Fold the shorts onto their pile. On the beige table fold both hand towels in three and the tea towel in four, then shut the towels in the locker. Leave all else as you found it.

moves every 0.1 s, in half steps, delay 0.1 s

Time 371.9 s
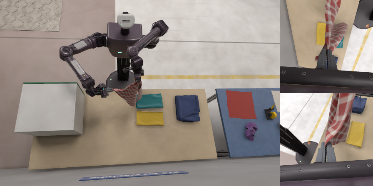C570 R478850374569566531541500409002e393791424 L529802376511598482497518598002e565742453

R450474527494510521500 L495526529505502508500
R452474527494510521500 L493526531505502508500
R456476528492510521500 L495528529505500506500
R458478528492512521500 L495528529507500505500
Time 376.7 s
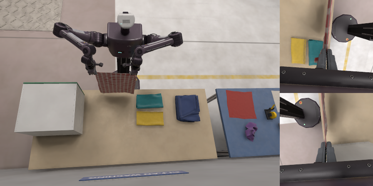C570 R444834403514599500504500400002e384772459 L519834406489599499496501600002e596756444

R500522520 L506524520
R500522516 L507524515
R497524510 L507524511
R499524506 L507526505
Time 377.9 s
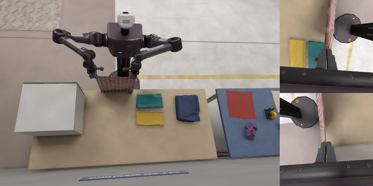C570 R444851401514599498504498400002e379784454 L520851404489599497496503600002e596762436

R499528472 L509528471496500498500
R499528472496500500500 L510528473
R501528472496500500500 L510530475
R502528474496500500500 L510530475496498496500
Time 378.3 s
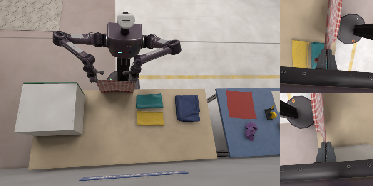C570 R444857395515599496504495400002e380784450 L520857397488599495497505600002e594764432

R500528474 L510528473e482504484
R500528474496500502500 L508528473496500498500e482504484
R499528472 L510528473
R499528472496502500500e506514473 L510528473498500496500
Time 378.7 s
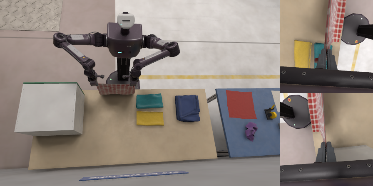C570 R444864388514599494505493400002e382784445 L520863391489599492497507600002e592766429

R499528472e502520476 L509530471496498496500
R500528474496500500500e504518476 L510530473
R500526474e506518473 L510528473496500498500
R500524476496500500500 L510526475
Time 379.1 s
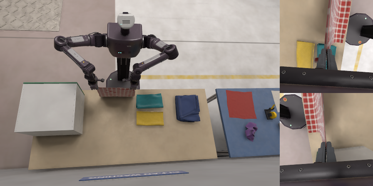C570 R444870382515599492504491400002e383787441 L520870385489599490496509599002e589769425

R501516486 L511516485
R500504496
hold
hold
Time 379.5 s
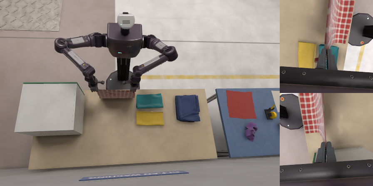C570 R444873379515598491505490401002e383789438 L520873382489599489496510599002e588770422

hold
hold
hold
hold
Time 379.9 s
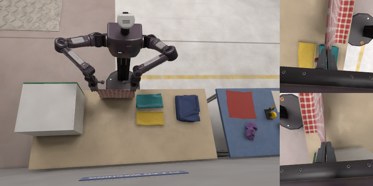C570 R444873379515598490504490401002e383789438 L520872382489599489496510599002e588770423

L508500501
hold
hold
hold
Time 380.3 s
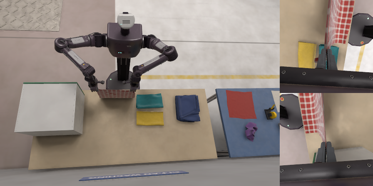C570 R444873379515598490505490401002e383789438 L520873382489599489496510599002e588770422

hold
hold
hold
hold
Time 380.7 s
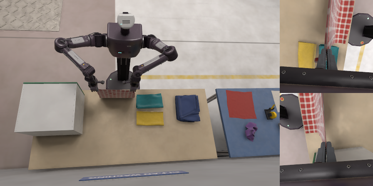C570 R444873379515598490504490401002e383789438 L520873382489599489496510599002e588770422

hold
hold
hold
hold
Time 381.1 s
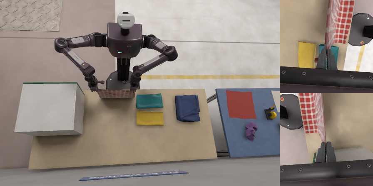C570 R444873379515598490504490401002e383789438 L520873382489599489496510599002e588770422

hold
hold
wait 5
R499512492496500500500e503514488 L509512491496500496500
R500526480494500501500e502522482 L508526479494500497500
